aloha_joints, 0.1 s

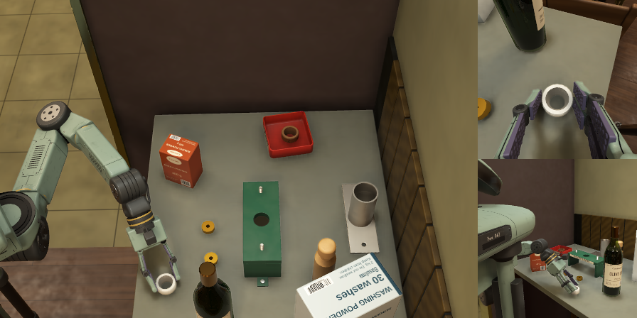R joints -57 88 74 144 69 57 12, 474 -237 39, -10 -69 -71, -99 14 0, 49. Torso joints 604. Base. Camera 300 -946 1442, 30 52 -80, 84 -55 -4
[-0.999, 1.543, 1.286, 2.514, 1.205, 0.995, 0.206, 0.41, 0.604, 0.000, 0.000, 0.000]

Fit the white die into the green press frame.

[-0.997, 1.546, 1.275, 2.511, 1.196, 0.999, 0.204, 0.33, 0.604, 0.000, 0.000, 0.000]
